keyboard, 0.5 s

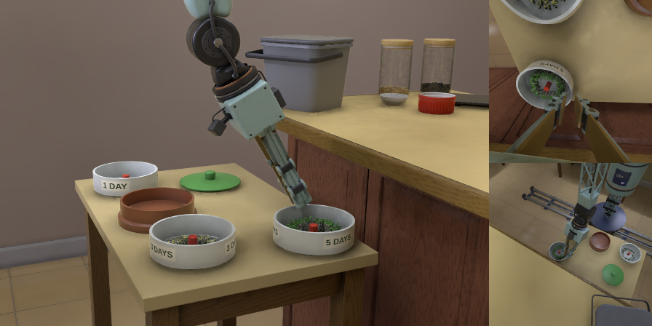R 106 362 1099, 48 87 13, -26 0 97, 22. Camera 437, 0 27 96, 100 -1 0

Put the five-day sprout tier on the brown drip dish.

> d3 f9 w1 x22
